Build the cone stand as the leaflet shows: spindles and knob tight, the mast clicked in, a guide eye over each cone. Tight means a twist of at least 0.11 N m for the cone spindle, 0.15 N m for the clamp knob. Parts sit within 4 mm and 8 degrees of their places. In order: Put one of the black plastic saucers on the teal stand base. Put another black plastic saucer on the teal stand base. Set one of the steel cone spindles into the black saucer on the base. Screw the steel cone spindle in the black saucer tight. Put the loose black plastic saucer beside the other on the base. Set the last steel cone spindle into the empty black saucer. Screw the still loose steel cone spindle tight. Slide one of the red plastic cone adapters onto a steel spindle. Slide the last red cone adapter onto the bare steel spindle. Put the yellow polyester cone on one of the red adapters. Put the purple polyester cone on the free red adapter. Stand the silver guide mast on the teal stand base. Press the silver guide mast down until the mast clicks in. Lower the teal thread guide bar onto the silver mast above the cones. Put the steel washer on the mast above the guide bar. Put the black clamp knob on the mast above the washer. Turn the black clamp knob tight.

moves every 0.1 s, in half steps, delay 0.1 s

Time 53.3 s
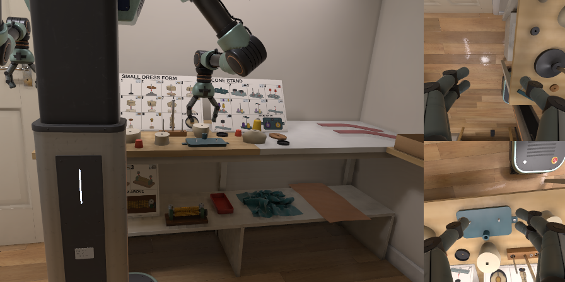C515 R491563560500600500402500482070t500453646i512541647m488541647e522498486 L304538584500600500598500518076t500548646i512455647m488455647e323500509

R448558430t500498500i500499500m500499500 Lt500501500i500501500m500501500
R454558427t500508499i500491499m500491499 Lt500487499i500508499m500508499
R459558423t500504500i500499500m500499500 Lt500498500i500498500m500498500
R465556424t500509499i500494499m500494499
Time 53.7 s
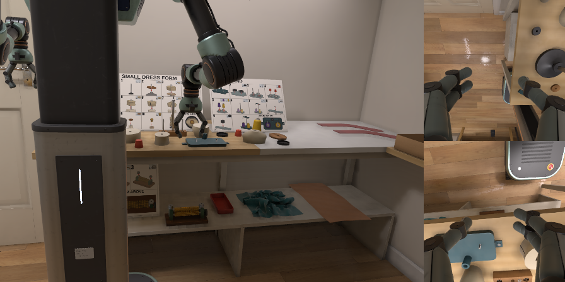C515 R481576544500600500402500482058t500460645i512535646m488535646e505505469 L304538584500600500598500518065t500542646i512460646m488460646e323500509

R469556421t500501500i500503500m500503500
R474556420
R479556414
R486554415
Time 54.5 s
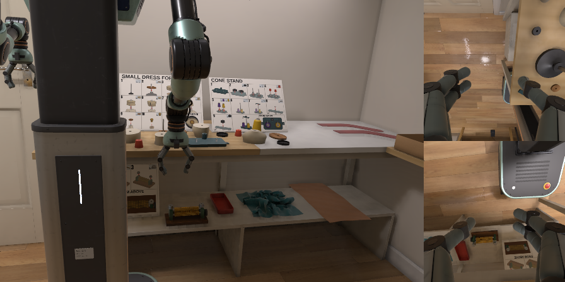C515 R472602509500600500402500482059t500461645i512538646m488538646e485498445 L304538584500600500598500518075t500547646i512455647m488455647e323500510

R496548466
R500536482
R500522492
hold
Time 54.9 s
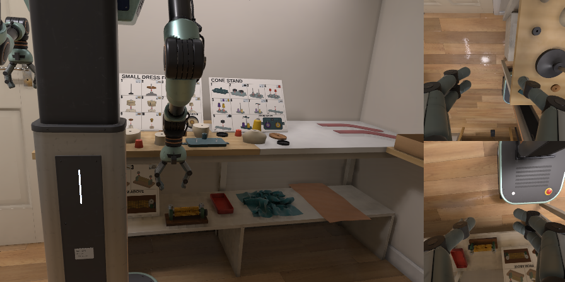C515 R472610505500600500402500482059t500461645i512538646m488538646e482499446 L304538584500600500598500518075t500547646i512455647m488455647e323500510

hold
hold
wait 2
R501498498 L501496496
hold
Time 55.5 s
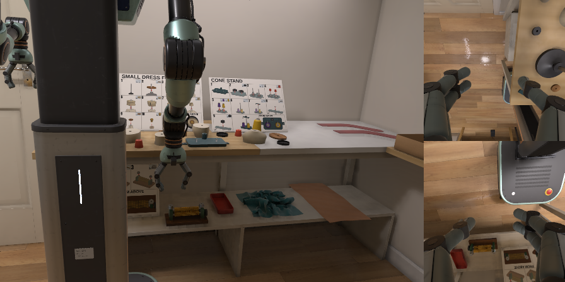C515 R472610505500600500402500482059t500461645i512538646m488538646e482499446 L304538584500600500598500518075t500547646i512455647m488455647e323500509

hold
hold
hold
R502494500 L502492500
R502480500e500482500 L502480500e500482500
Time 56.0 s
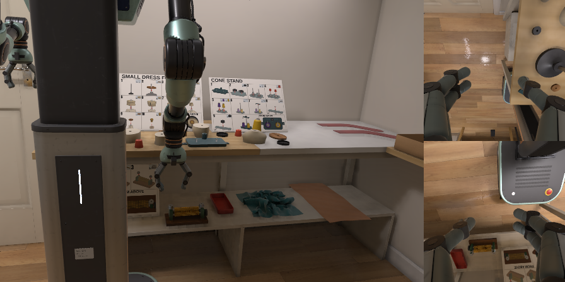C515 R472609505500600500402500482059t500461645i512538646m488538646e483499445 L304537584500600500598500518075t500547646i512455647m488455647e323500509

R501466498e498464500 L501464498e500464500
R500454498e498456499 L501452498e500456500
R500448498e499454496 L501448498e498456500
R501452498e501456496 L501450498e498456500
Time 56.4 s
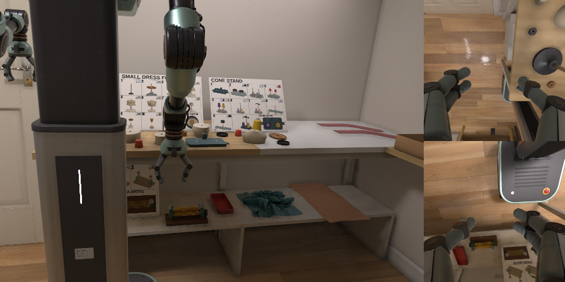C515 R472600504500600500402500482059t500461645i512538646m488538646e483490445 L304528584500600500598500518075t500547646i512455647m488455647e323491510

R502456500e500458500 L500452498e498458500
R500460500e498462500 L500458498e500460500
R500466500e499462502 L501466498e502462500
R501478498e498470507 L501478498e503468497
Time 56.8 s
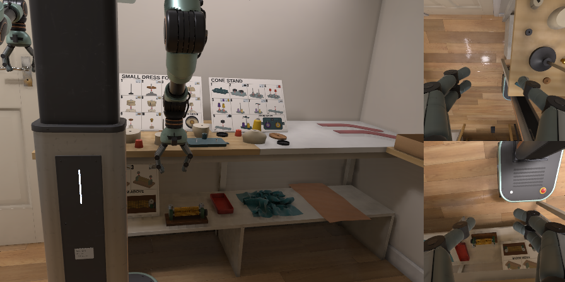C515 R472591505500600500402500482059t500461645i512538646m488538646e483481445 L304519584500600500598500518075t500547646i512455647m488455647e322482510

R501492498
hold
hold
hold
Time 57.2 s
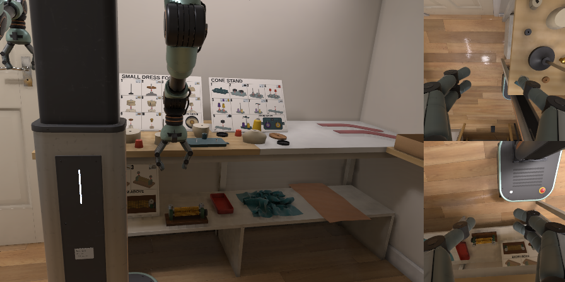C515 R472590505500600500402500482059t500461645i512538646m488538646e483480446 L304519584500600500598500518075t500547646i512455647m488455647e323481509

hold
B500499499
B501494497
B502488493
L506496501 B502481490
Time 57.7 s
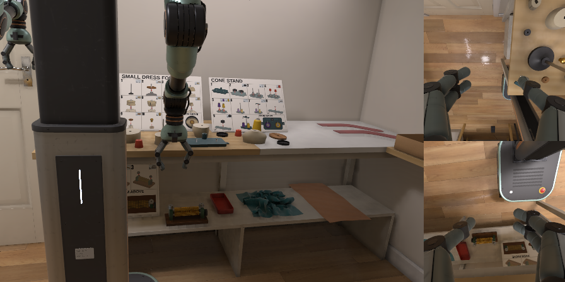C515 R473590504500600500401500483059t500461645i512538646m488538646e485480446 L305519584500600500599500517075t500547646i512455647m488455647e325480511

B503475486
B504468483
B504462480
R502500499 B505457477
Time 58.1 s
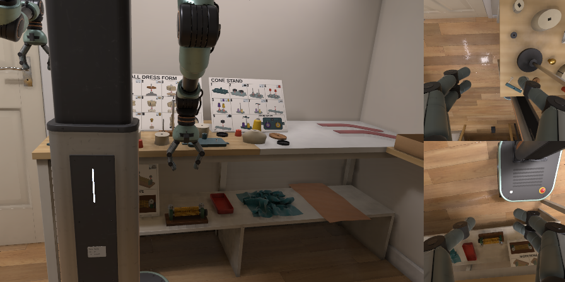C515 R487590505500600500401500488059t500461645i512538646m488538646e497480446 L323519593500600500599500513075t500547646i512455647m488455647e341480519

B505453474
B506447470
B506443468
B506439467
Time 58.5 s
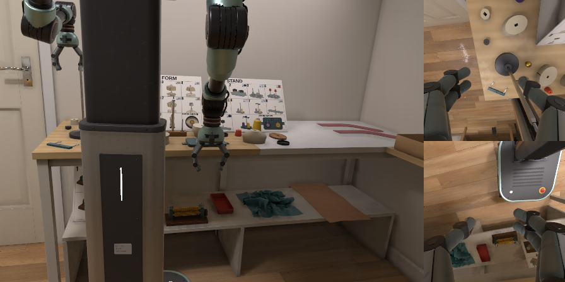C515 R510590505500600500400500496059t500461645i512538646m488538646e516480445 L354519606500600500600500504075t500547646i512455647m488455647e367480532

B506435465
B507433463
B507431462
B507430461
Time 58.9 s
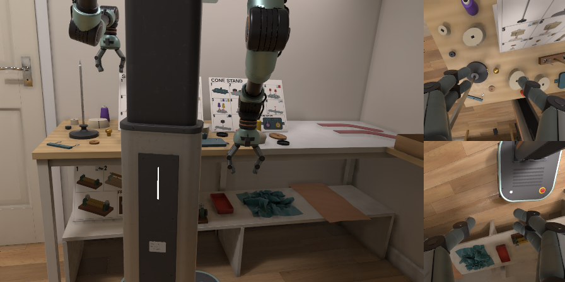C515 R542590502500600500400500507059t500461645i512538646m488538646e542480442 L398518619500600500600500493075t500547646i512455647m488455647e403481544

B507428460
B507428460
B507428461
B507427460
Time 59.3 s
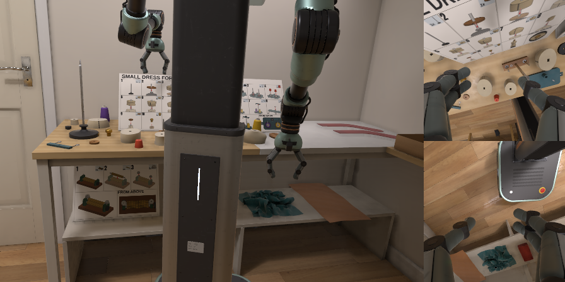C515 R576590495500600500402500519059t500461645i512538646m488538646e569480435 L447518629500600500598500481075t500547646i512455647m488455647e444481553

B507430461
B507432462
B506435464
B506437466
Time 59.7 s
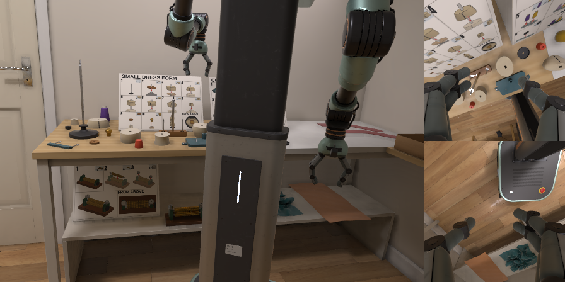C515 R608591483500600500405500530059t500461645i512538646m488538646e593480425 L497518631500600500595500470075t500547646i512455647m488455647e483481557

B506441468
B506445469
B505450472
B505455475
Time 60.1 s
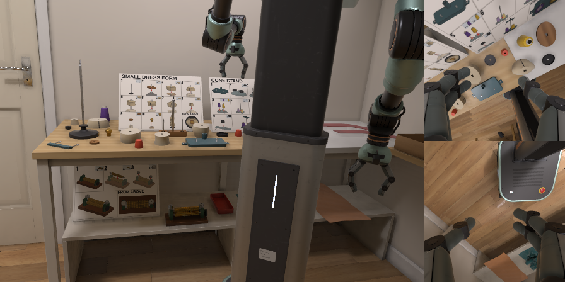C515 R634591471499600500408500539059t500461645i512538646m488538646e612480415 L537518629499600500592500461075t500547646i512455647m488455647e515481557

B505459478
B504465481
B504471484
B503476487
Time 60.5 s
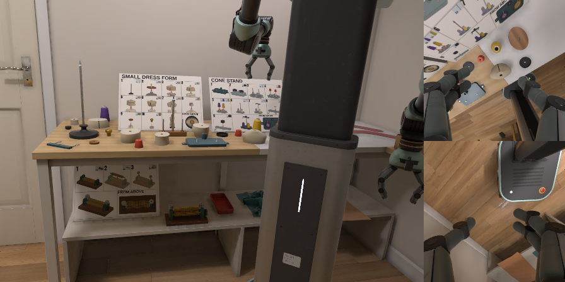C515 R650591461499600500411500545059t500461645i512538646m488538646e624480407 L564518626500600500589500455075t500547646i512455647m488455647e536481555

B502483491
B501489494
hold
hold
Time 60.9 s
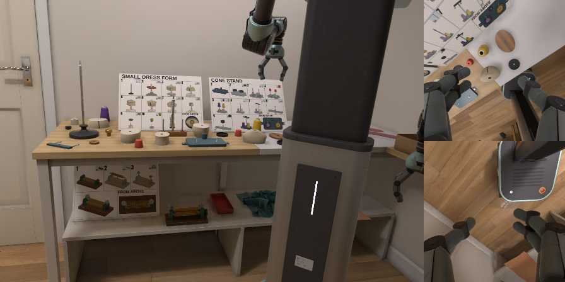C515 R657591457499600500412499547059t500461645i512538646m488538646e628480405 L574518624499600500588500453075t500547646i512455647m488455647e542480554

hold
hold
hold
hold
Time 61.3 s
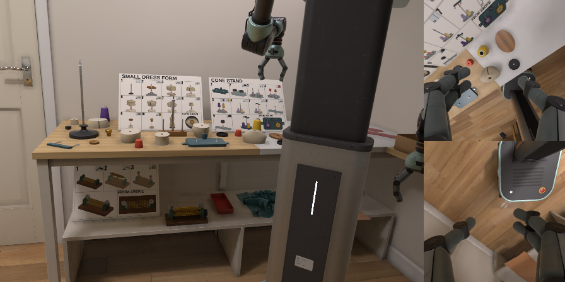C515 R656590458500600500412500547059t500461645i512538646m488538646e628480405 L573519624500600500588500453075t500547646i512455647m488455647e542480554

hold
hold
hold
hold
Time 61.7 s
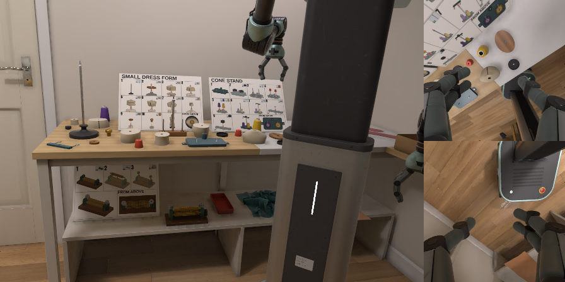C515 R656590458500600500412500547059t500461645i512538646m488538646e628480405 L574518624500600500588500453075t500547646i512455647m488455647e542480554

L502508494500502500500
L507520488500504500500
L513538480500506500500
L518554474500510500500
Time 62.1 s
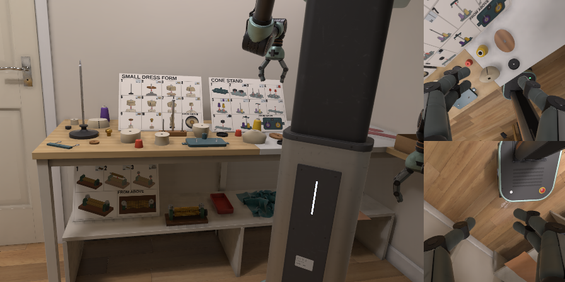C515 R656590458500600500412500547059t500461645i512538646m488538646e628480405 L575522623500600500587500451075t500547646i512455647m488455647e543482552

L521570466500512500500
L524578463501514498500
L524584460501516498500
L524586460502516501500
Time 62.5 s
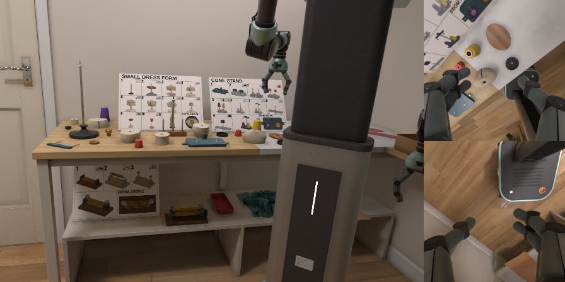C515 R656590458500600500412500547059t500461645i512538646m488538646e628480405 L579538616500600500582500443075t500547646i512455647m488455647e546487543

L525584461502514501500
L526584460501514498500
L526584460501516498500
L524580463500514500500
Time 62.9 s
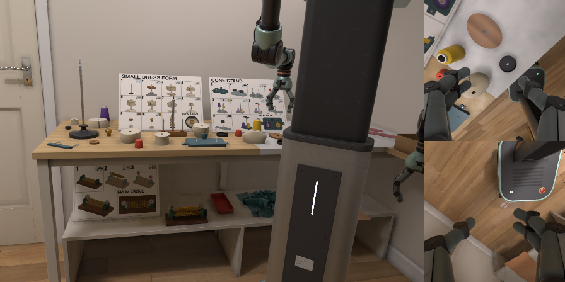C515 R656590458500600500412500547059t500461645i512538646m488538646e628480405 L585557607500600500575500434075t500547646i512455647m488455647e551491535

L521572466500512500500
L518562471501512498500
L513544480501508498500
L508526486502504501500
